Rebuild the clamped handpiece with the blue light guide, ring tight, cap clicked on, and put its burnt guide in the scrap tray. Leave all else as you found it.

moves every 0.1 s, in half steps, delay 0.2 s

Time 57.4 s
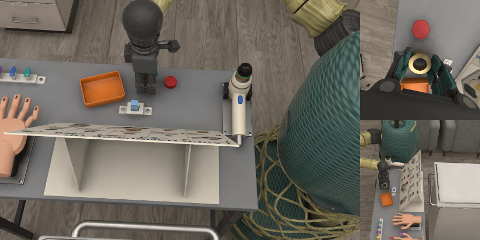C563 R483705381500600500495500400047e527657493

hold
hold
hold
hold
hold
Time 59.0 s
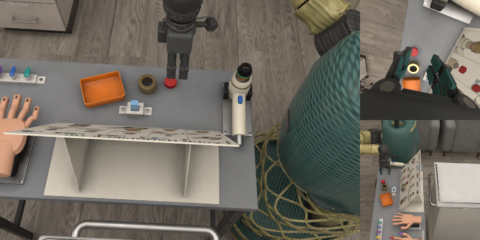C563 R508680378499600500495500400048e537640495

R604470490
R602472490e522468498
R598480488
R572504492
R542524496
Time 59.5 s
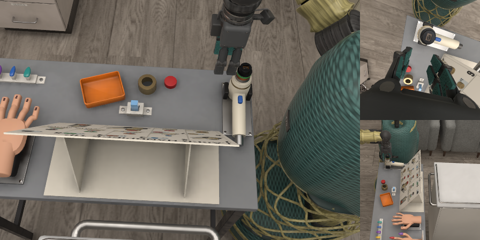C563 R537671375499600500495500400048e544630495

R518530498
R506524498
R502514498
hold
hold
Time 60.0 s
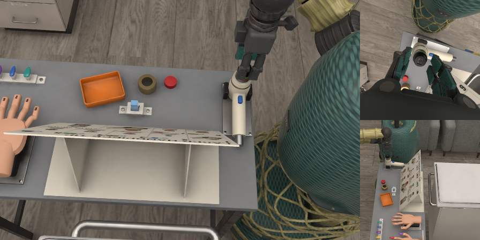C563 R545676375500600500495500400048e544630495

R500498500500500500470
hold
hold
hold
hold
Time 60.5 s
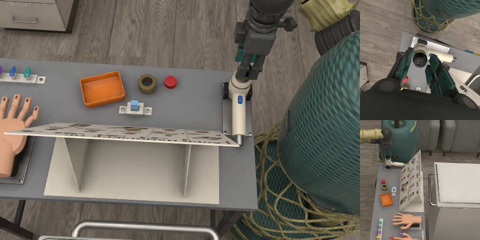C563 R545676375500600500495500400026e544630495

hold
R500488498500500500491
R498476498
R496468498
R488470496
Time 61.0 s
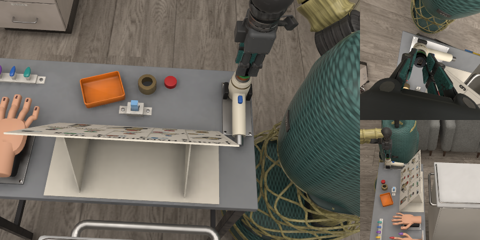C563 R545674374500600500495500400025e545629495

R464492486
R438518476
R422536470
R420544468e450530470
R422554468
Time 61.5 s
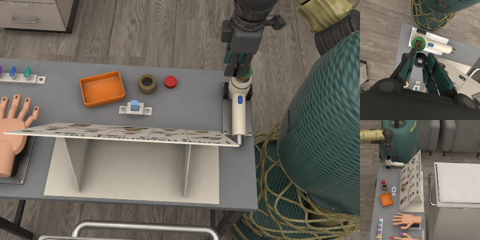C563 R532674370501600500495500400025e539631490

R424562470
R432570474
R444574478
R462576486
R480568492
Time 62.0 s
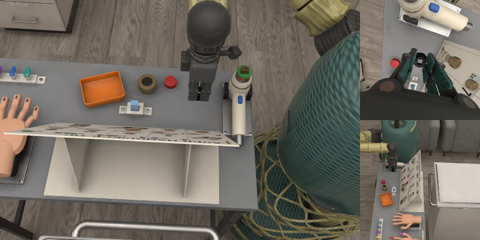C563 R513692363501600500495500400025e526640483

R492552496
R498532498
R502516500e494514500
R502504500
hold
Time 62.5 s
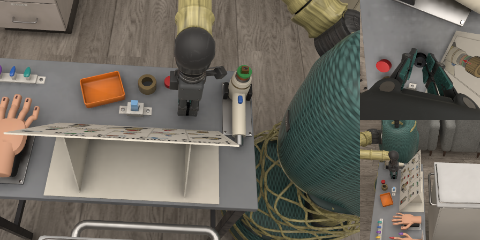C563 R510704362500600500495500400025e523646482

hold
R500506500
R500512500
R500512500
R500506500500500500523
hold
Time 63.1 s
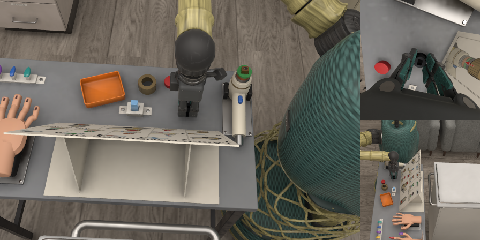C563 R510706362500600500495500400025e522647482

hold
R500500498
hold
hold
hold
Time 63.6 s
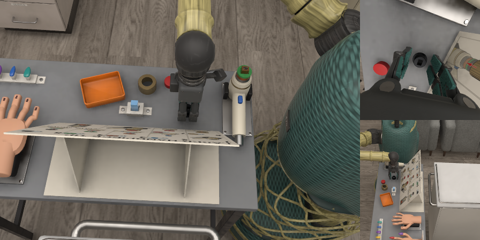C563 R510707362500600500495500400048e522648482

R500482500
R502458500500500500484
R516432504
R530416510
R550416518
R568422526e542462524
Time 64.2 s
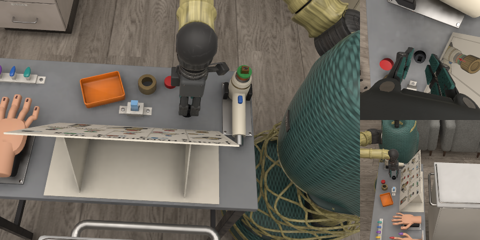C563 R512695362500600500495500400032e526640483

R580430530e544468528
R584440532e548468530
R590448532e550470530
R586458532
R564490524
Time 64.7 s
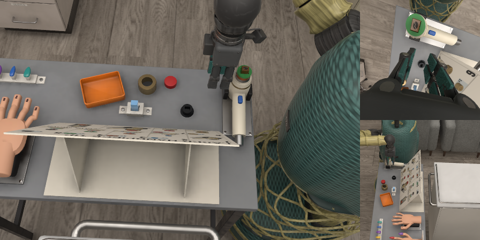C563 R532676370499600499495499400032e540631491

R540520514
R516530506
R506524502
R502514500
hold
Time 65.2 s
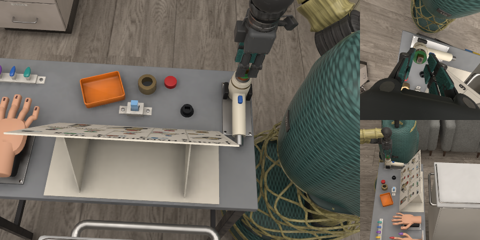C563 R545676375500600500495500400032e544631495

hold
R500500498500500500476
hold
hold
hold
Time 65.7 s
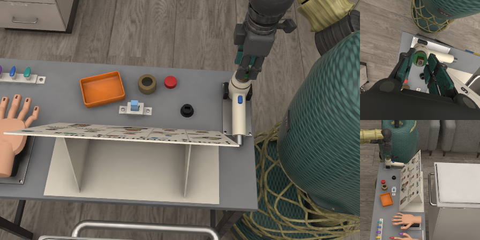C563 R545678375500600500495500400028e544631495

hold
hold
R500486500
R500472500
R500466500
R498466500
